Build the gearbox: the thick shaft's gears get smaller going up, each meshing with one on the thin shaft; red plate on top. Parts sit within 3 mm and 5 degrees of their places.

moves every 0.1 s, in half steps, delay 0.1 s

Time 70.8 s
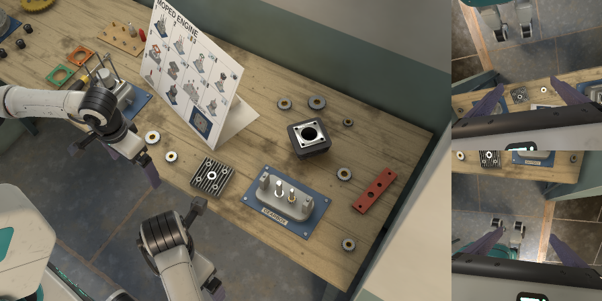C559 R460730311500600500579500439128e484673241 L419739380500600500421500561128e346684392

hold
B503500496
B510500485
B521499471
L504502501 B531499458
B539498447
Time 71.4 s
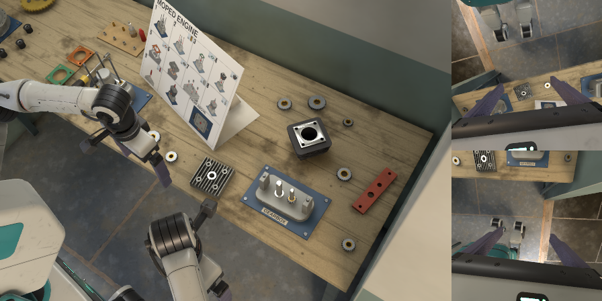C559 R467730310500600500574500433128e486673238 L433738382500600500426500567128e361684400

R501500499 B545498438
L501500499 B550497432
B552497429
B551496428
B549496431
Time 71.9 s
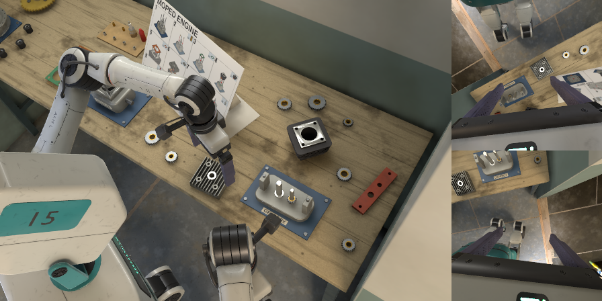C559 R491730303500600500554500416128e490674229 L476739382500600500446500584128e412684418

B544497438
B538498447
B530499458
B521500470
R499500501 B511500484
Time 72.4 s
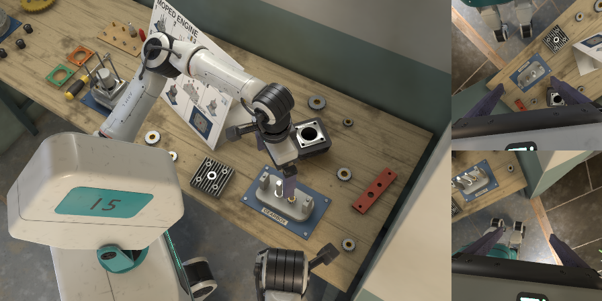C559 R507730294500600500537500407128e491674222 L508739374500600500463500593128e450684422

L496498501
hold
hold
hold
hold
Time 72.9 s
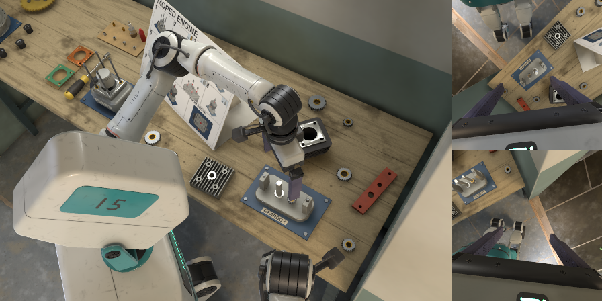C559 R507730294500600500537500407128e491673222 L507738374500600500464500593128e451684422

L507498521501494499460
L516498546503486494460
L527504573503478491460
L533510590504474490500
L534514597507472490464
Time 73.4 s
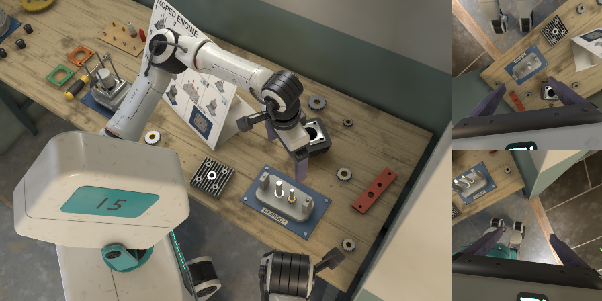C559 R507730294500600500537500407128e491673222 L513739389505600502450501587096e447686427

L536516598508470491500
L536520598508470491500e485508516
L534524597510472490500
L536526595510472490500
L536530595508470491500
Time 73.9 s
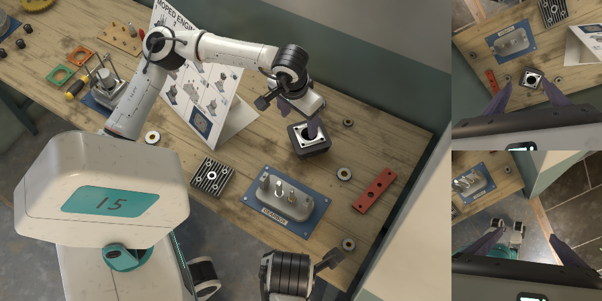C559 R507730294500600500537500407128e491673222 L523745416512599512428500569081e445690432

L534532594510470493500
L533534593511472491500
L533538590511472491500
L534544588511470494500
L533550584511472494500
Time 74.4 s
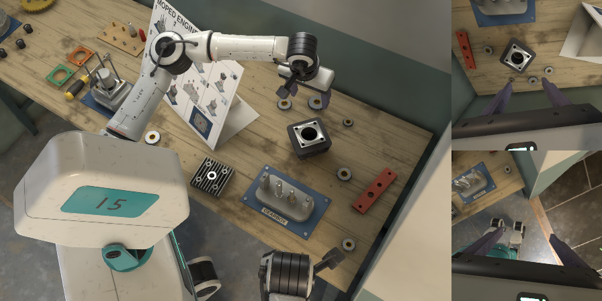C559 R507730294500600500536500407128e491673222 L532756442512596525411500546081e449697432

L531556580513472493500
L528562577514472494500
L527570567513472496500
L524580556511472497500
L518584542511474497500
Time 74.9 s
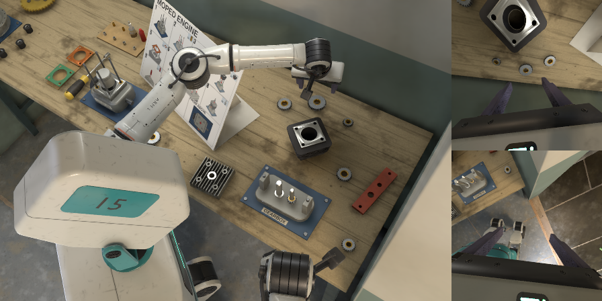C559 R507730294500600500536500407128e491673222 L539774462507592538402499520081e460708427

L512572525511480497500
L507554510508484497500
L504532501
L503516500501496499500
L500508500
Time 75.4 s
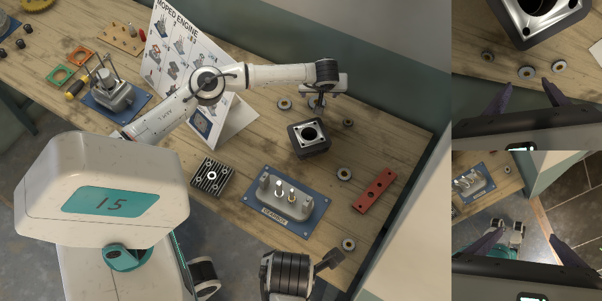C559 R507730294500600500537500407128e491673222 L541787466503590544400500507081e465716423

L499506499
L500504500
L500502500
hold
L500500500
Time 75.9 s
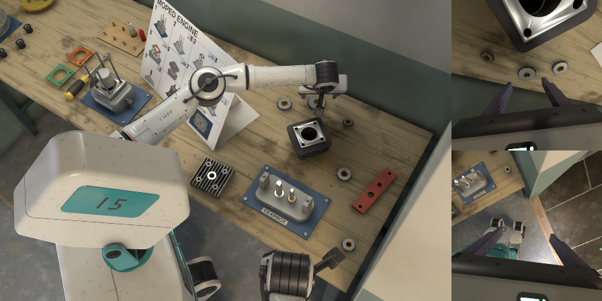C559 R507730294500600500537500407128e491673222 L540788466503590544400500507081e465717424

hold
hold
L499518499
L497534500
L496540501
L497534500
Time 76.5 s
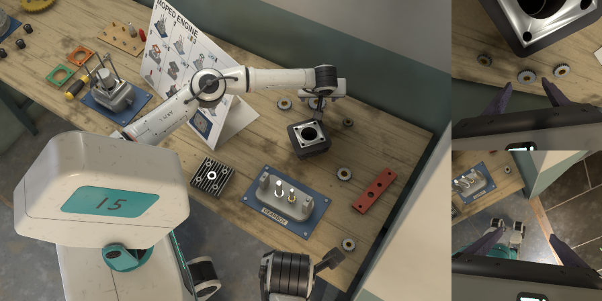C559 R507730294500600500537500407128e491673222 L540794466503590544400500507081e465719424

L499526499
L501518499500500500460
L500510500500500500460
L500504500500500500460
hold
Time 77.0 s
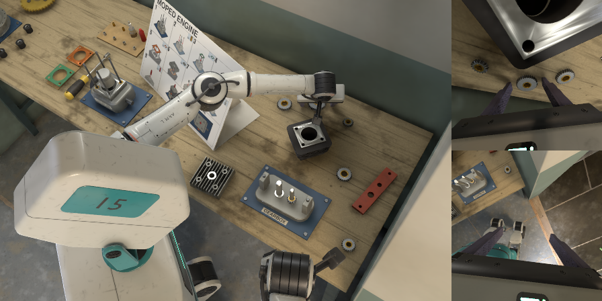C559 R507730294500600500536500407128e491673222 L540798466503590544400500507064e465722424

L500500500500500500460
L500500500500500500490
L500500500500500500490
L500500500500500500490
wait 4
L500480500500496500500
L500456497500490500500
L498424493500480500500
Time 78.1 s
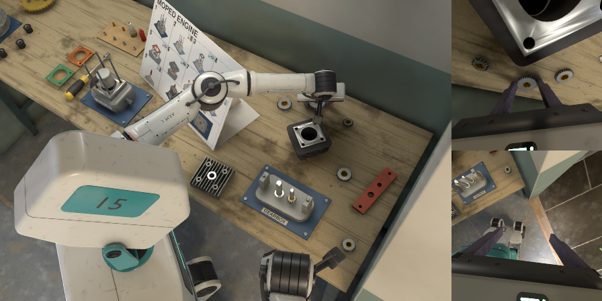C559 R507730295500600500537500407128e491673222 L540794465502590544400500503058e466720423

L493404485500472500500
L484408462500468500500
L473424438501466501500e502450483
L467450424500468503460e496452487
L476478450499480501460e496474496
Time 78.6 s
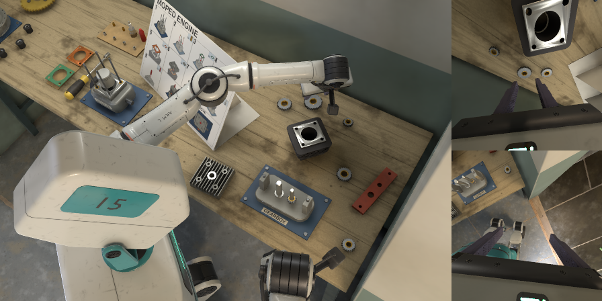C559 R507730294500600500536500407128e491673222 L534771451488590542404500473048e467707418

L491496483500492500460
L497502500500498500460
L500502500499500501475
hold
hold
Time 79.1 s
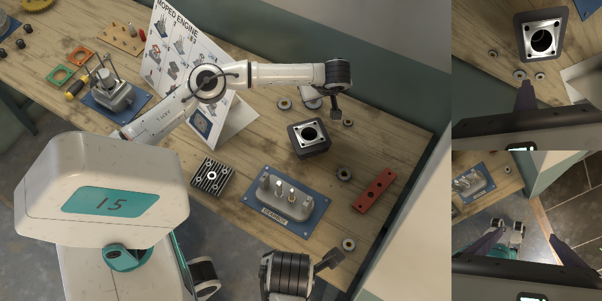C559 R507730294500600500537500407128e491674222 L533772451487590542404500471000e467707418

hold
L503506520500508500540
L509518542500516500540
L514544558500524500540
L514564561500528500540
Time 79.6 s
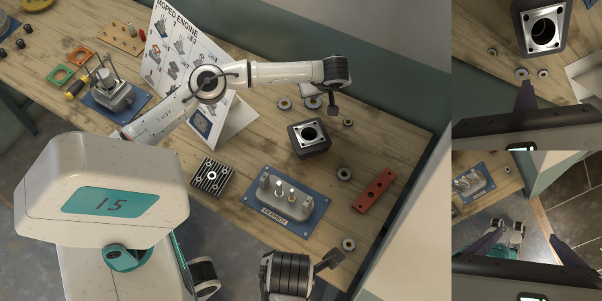C559 R507730294500600500537500407128e491674222 L535776458492590543402500482010e467710420

L511562546501518499540
L506548528501506499540
L503530511500500500531
L501516501
hold
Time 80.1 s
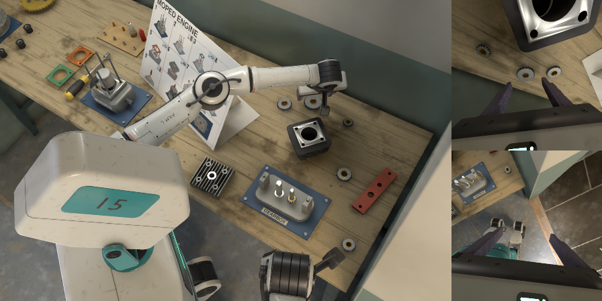C559 R507730294500600500536500407128e491674222 L537788466495590543401500490081e467717421

hold
hold
L500516500
L500532500
L500538500
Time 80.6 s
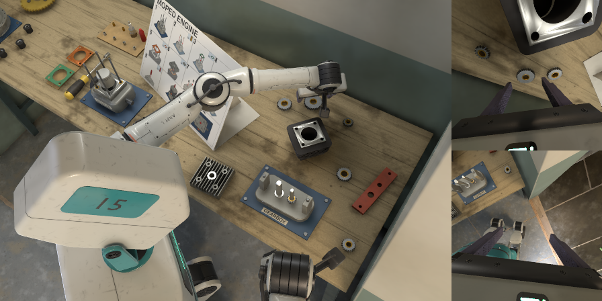C559 R507730294500600500536500407128e491674222 L537792465495590543401500489081e467719421

L501534499
L501526499
L500516500501502499460
L500510500500500500460
L500504500500500500460
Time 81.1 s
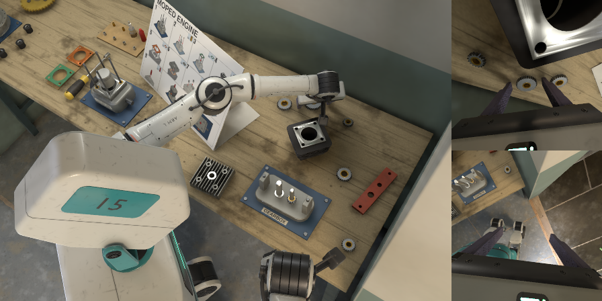C559 R507730294500600500537500407128e491674222 L537798465495590544401500490080e468723420

L501502499500500500460
L499500501500500500460
L500500500500500500490
L500500500500500500490
L500500500500500500490
hold
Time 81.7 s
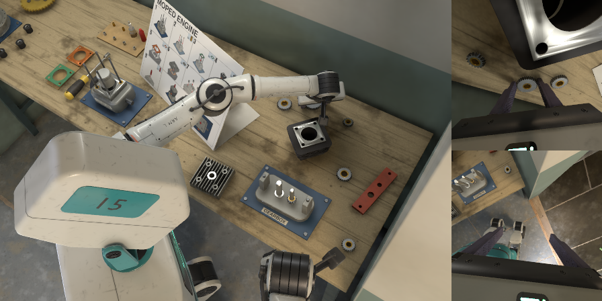C559 R507730294500600500537500407128e491674222 L537798465495590544401500490058e468723420

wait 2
L500480500500496500500
L500456497500492500500
L496424487500484500500
L490406473500476500500
L482406455500472500500
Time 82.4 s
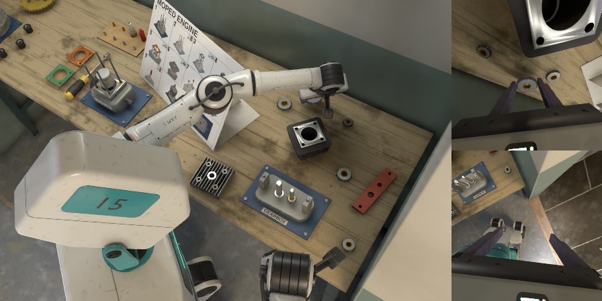C559 R507730294500600500536500407128e491674222 L535781461489590542403500475058e469716418

L476416438501470501500
L470432424501472501500
L467446413500472500500
L461460407500470500500
L461472402499470501500
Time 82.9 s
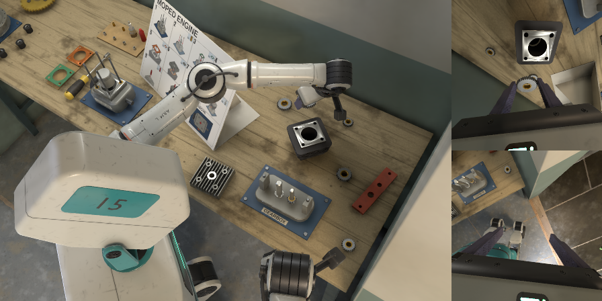C559 R507730294500600500537500407128e491674222 L528766441480590539412501452058e466703417

L461484399499472501500e496472490
L460492395499470501500
L460498395499470501500
L461502396499472501500e502482483
L461508396499470501500e501478479
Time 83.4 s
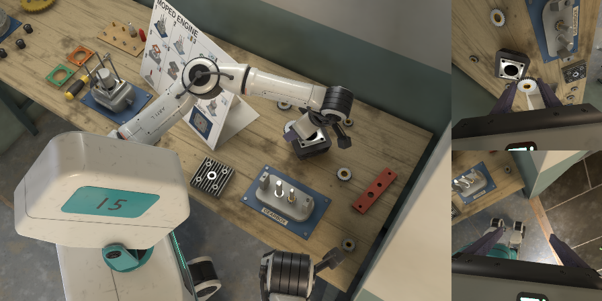C559 R507730294500600500536500407128e491674222 L517764413470590532428500430058e466697414

L460514395500470500500e507486479
L460520398500472500500e508496483
L464522405499472501500e510502484
L475520428497478500500e510504487
L484520454497486500500
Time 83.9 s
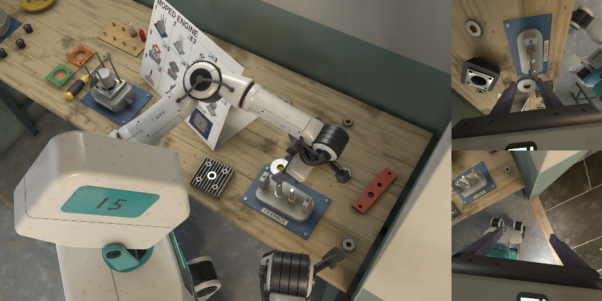C559 R507730294500600500537500407128e491673222 L507768388463590523448501415058e468695409

L491516478
L497512494
L500508500
L501506501
hold
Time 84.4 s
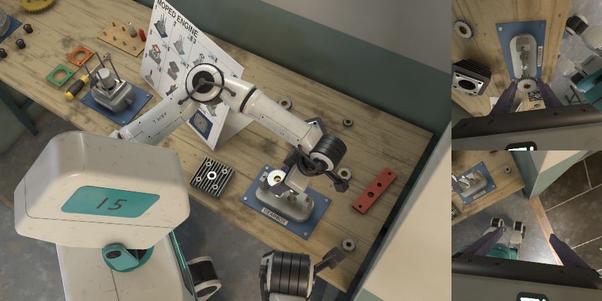C559 R507730294500600500536500407128e491674222 L506772385462590521450500413058e469697409

L500500500
hold
L500500500
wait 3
L503500500
L507502498
L506504500
L503504500
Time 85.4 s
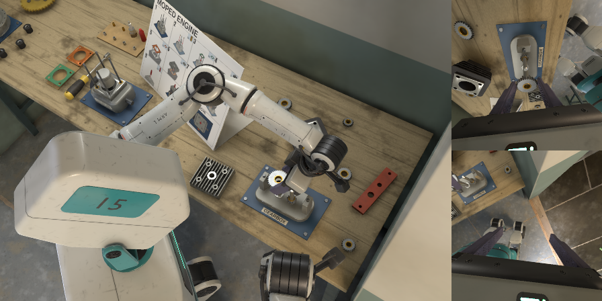C559 R507730294500600500536500407128e491674222 L507773385462590522450500413058e469698409

L500506500
L499510499
L500512500
L500512500
L500518500
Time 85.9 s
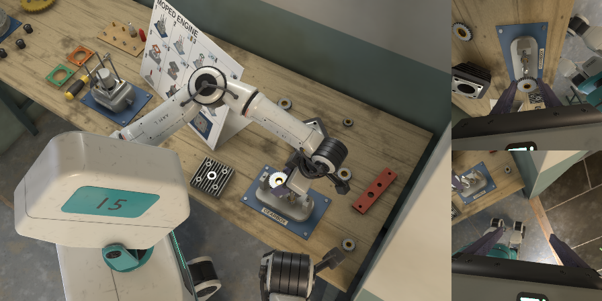C559 R507730294500600500536500407128e491674222 L507775385462590522450500413058e470699409

L500526500
L500528500
L500526500
L500526500
L500528500
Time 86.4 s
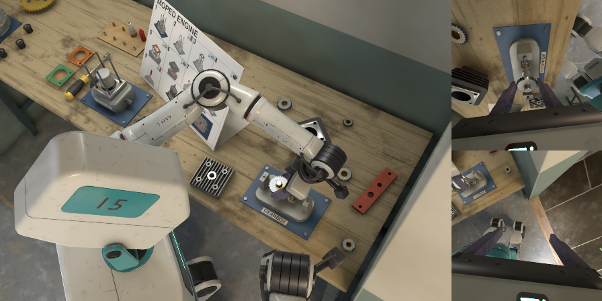C559 R507730294500600500536500407128e491674222 L507782385462590521450500413058e471703409

L500528500
L500526500
L500522500
L500518500
L500512500
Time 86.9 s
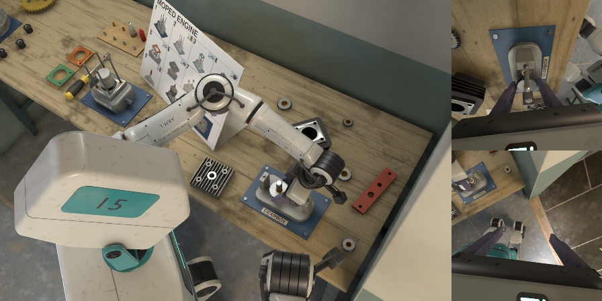C559 R507730294500600500536500407128e491674222 L507789385462590521450500413058e472706409

L500506500
L500502500
hold
hold
L500502500500500500515
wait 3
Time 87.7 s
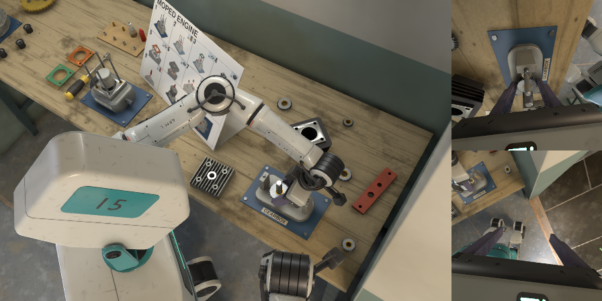C559 R507730294500600500537500407128e491674222 L507791385462590521450500413073e472707409

hold
hold
L500488500
L500466500
L496444501
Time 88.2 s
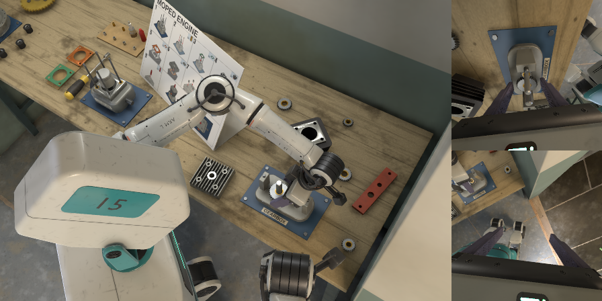C559 R507730294500600500536500407128e491674222 L507788385462590521450500413073e472705409

L483430506501502501500e483456506
L471440513501510501503e473454516
L457464522499524499500
L448484528496532496500
L447490532493534493500
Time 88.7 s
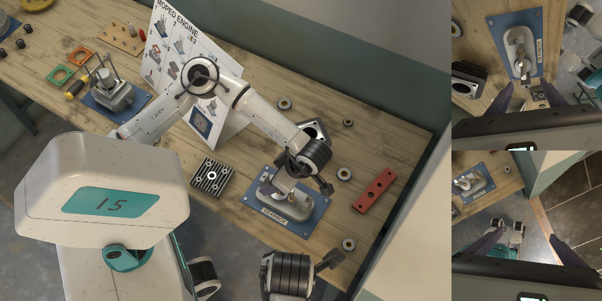C559 R507730294500600500537500407128e491674222 L496775391469591527435500424076e463695417

L448494534493534493500
L448498536493532493500
L447502538490532493500
L444502538489532495500
L444504538489532495500
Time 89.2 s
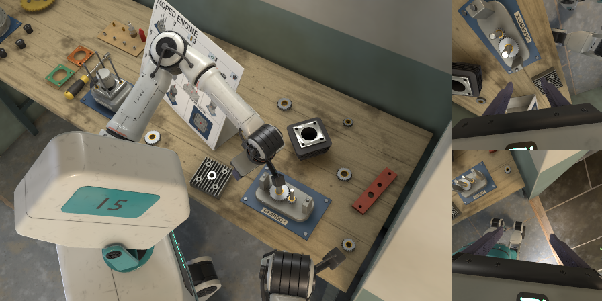C559 R507730294500600500537500407128e491674222 L483775400484595526416500446076e443693435

L446506539489532495500
L444508541487532496500e401526551
L443510539487532496500e393534545
L444512538486532497500e392546537
L444514538487532499500
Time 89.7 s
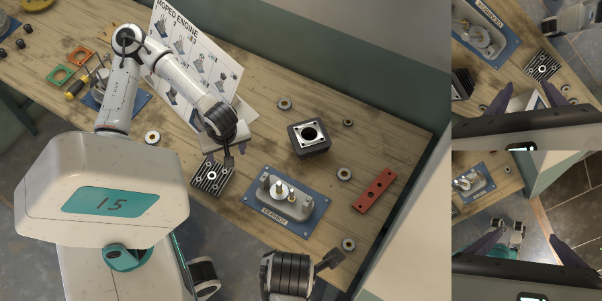C559 R507730294500600500537500407128e491674222 L468777410496599517403500475076e414703448

L444514538487532499500
L443516536489532500500
L444518535489532500500
L445518534487532502500
L447516532489534503500
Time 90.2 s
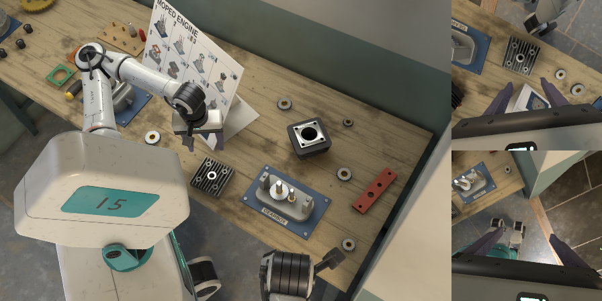C559 R507730294500600500536500407128e491674222 L452782420501600505400501506076e384722449

L447516532492534503500
L441518535492528503500
L431522540494518503500
L422522541499512501500e418548444
L413520541503508500500e414528431
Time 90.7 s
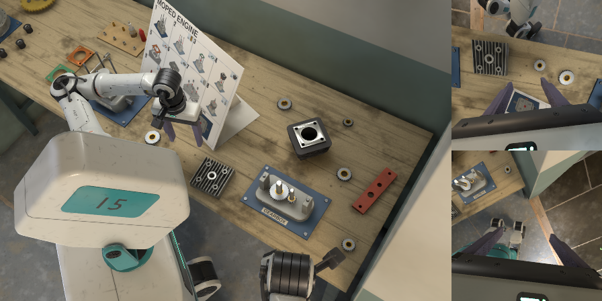C559 R507730294500600500536500407128e491674222 L435787430500600497404501528076e362738437

L407518541504510501500e408504423
L407512539504512501500e412482418
L417506531503512500500e429472424
L435500521503512500500e452472440
L458496512501510501500e470472462
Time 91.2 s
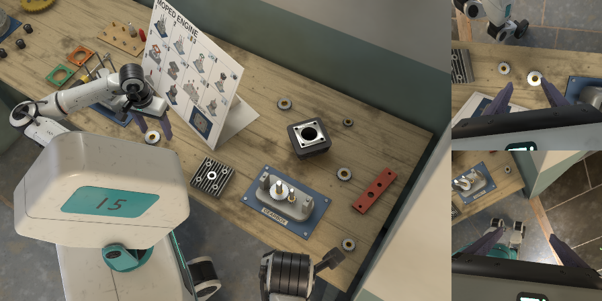C559 R507730294500600500536500407128e491674222 L412790439501600500407501538076e341734416

L480498506501506501500e490478485
L494500503501504501500e496488496
L499500501e503492503
hold
hold
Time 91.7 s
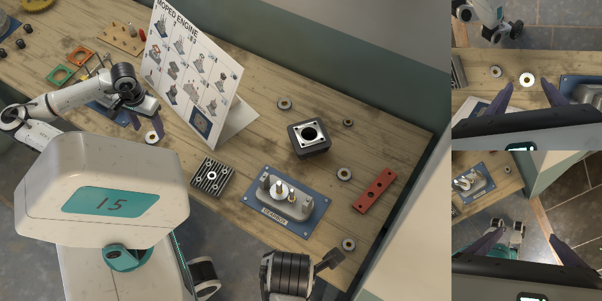C559 R507730294500600500536500407128e491674222 L409789440500600500409500541076e339731414

hold
L500516500
L499534499
L499538499
L500534500
L500526500
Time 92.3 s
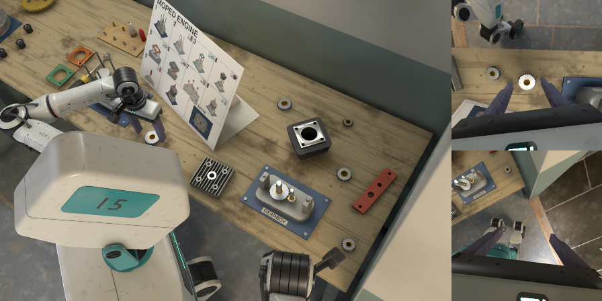C559 R507730294500600500537500407128e491674222 L409796440500600500409500541076e338730414

L500516500500500500460e499504499
L500508500500500500460e499506499
L499504501500500500460e499502499
L500502500e499502499
L500500500500500500460
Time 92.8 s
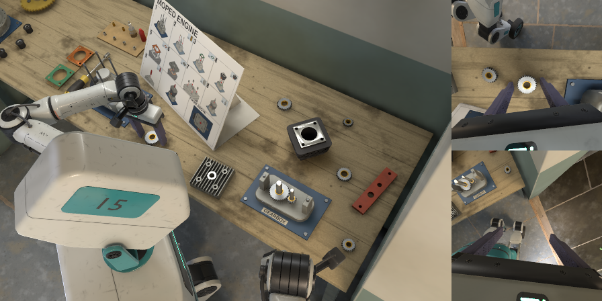C559 R507730294500600500537500407128e491674222 L409799440500600500409500541053e338731413

L500500500500500500490
L500500500500500500490
L500500500500500500490
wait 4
L500482500500502500500
L501458499500508500500
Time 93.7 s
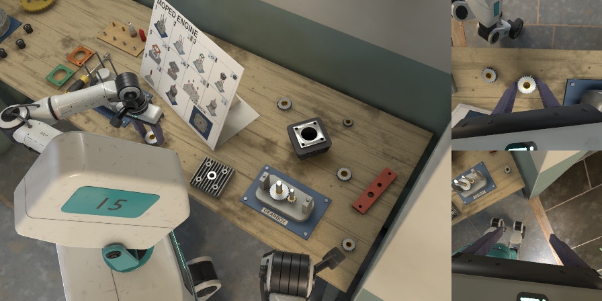C559 R507730294500600500536500407128e491674222 L409799440500600500409500541053e338731413

L506432497500518500500
L515412493500526500500e510476521
Re499498501 L535414481499528501500e525460541
Re500500503 L555430469499528501500e538448556
L571450460500530500500e554456565
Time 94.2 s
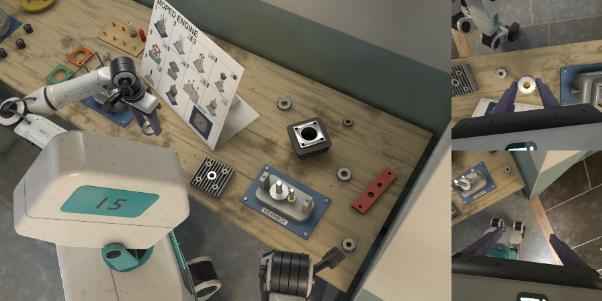C559 R507730294500600500537500407128e491673222 L414779437500600500419500559053e344723422

L581464453500530500500e572480578
L585476452499528499500e588500582
L587484450499528499500e599508579
L587486450499528499500
L587490450499528499500
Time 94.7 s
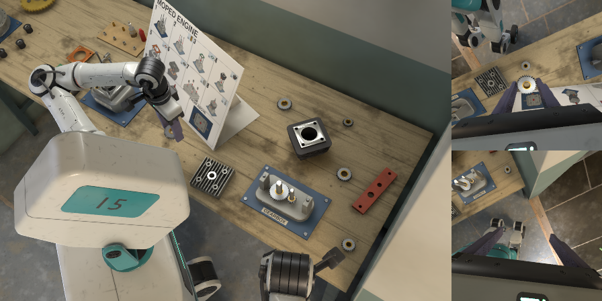C559 R507730294500600500536500407128e491674222 L437771424500600500439499579053e369722443

L588492452499530499500
L588494452500530500500
Re501500501 L590494450500528500500e632506521
L590496450499528499500
L587496450500528497500
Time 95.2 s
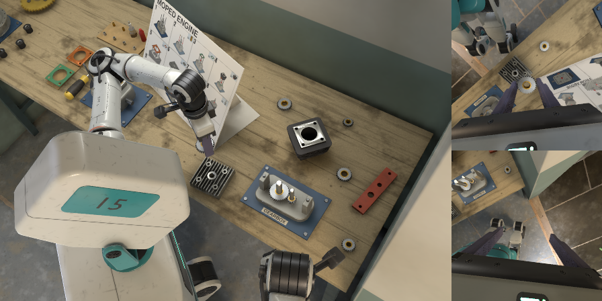C559 R507730295500600500536500407128e491673222 L461769411499600500462500593053e407724452

Re499500499 L585498449500530497500e612494488
L588498449499530499500e603482480
L590498450499528499500e596472473
L588500452500528497500e591476466
L588500452500528497500e588488460
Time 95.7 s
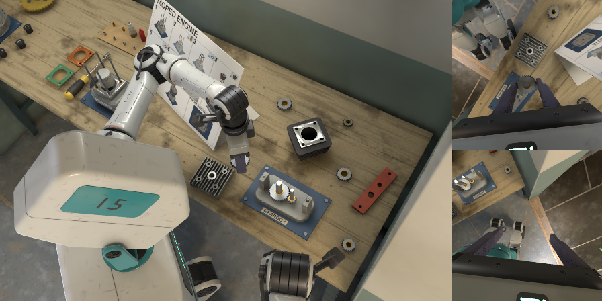C559 R507730294500600500537500407128e491673222 L485769397499600500489500599053e436720446

L587502453500528497500e584496456
L581504456499528499500e574498455
L559510468499522499500e549500467
L535514481500512497500
L515512493500506497500
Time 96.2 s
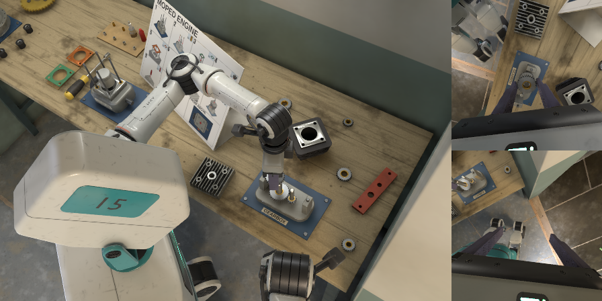C559 R507730294500600500536500407128e491674222 L505771386499600500513500599053e453720436

L504510499
L500508500
hold
L499502501
hold
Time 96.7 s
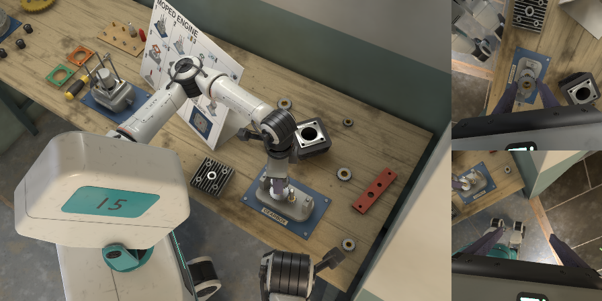C559 R507730294500600500537500407128e491673222 L506773385500600500515500599053e453721436

L500502500
hold
hold
L500498500
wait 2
L499502501
L497506503
